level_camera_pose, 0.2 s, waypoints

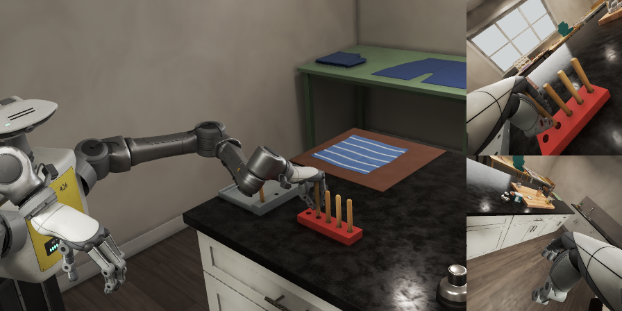R -302 545 784, 0 100 0, 94 0 -35, 71, tips 11 7 134, 25 95 136, 6 95 135, -11 96 131. L 164 802 1419, 22 97 10, -88 24 -40, 6, tips 16 -34 134, 25 -57 135, 7 -57 135, -11 -52 132. Base. Camera 1791, -4 40 91, 99 11 0
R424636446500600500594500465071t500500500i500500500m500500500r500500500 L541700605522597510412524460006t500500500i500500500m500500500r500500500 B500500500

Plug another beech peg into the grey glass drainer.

L539695607522597509410524463000t500492498i499505498m500502499
